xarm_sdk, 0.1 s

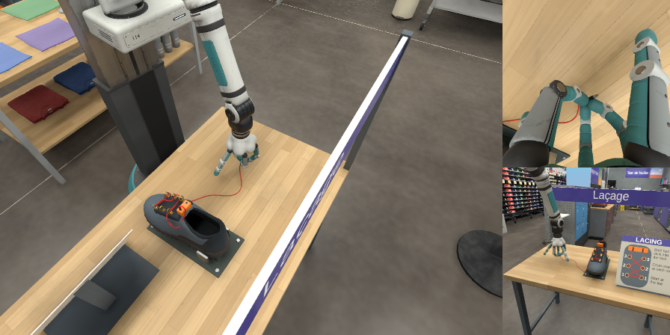R 588 -16 45, 0 2 -100, 100 0 0, 2, tips 0 -8 134, 102 -33 139, 6 8 135, -6 6 134, -101 -33 139. Base. Camera 1028 -482 849, -39 46 -80, 76 65 0
arm.set_servo_cartesian([588.4, -15.7, 45.1, 180.0, -0.9, 90.1])
arm.set_gripper_position(11)
arm.move_thumb(0.0, -7.8, 133.5)
arm.move_index(101.5, -32.8, 138.8)
arm.move_middle(6.4, 8.2, 134.9)
arm.move_ring(-6.3, 6.3, 134.4)
arm.move_little(-101.4, -33.0, 138.8)
base.move(0.0, 0.0, 0.0)

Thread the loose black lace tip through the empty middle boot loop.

arm.set_servo_cartesian([578.2, -38.2, 64.3, 181.2, -2.8, 75.1])
arm.set_gripper_position(0)
arm.move_thumb(0.0, -3.1, 130.1)
arm.move_index(101.4, -32.7, 138.9)
arm.move_middle(2.6, 3.4, 131.1)
arm.move_ring(-2.2, 2.6, 130.8)
arm.move_little(-101.3, -32.9, 138.9)
base.move(0.0, -0.1, 0.0)
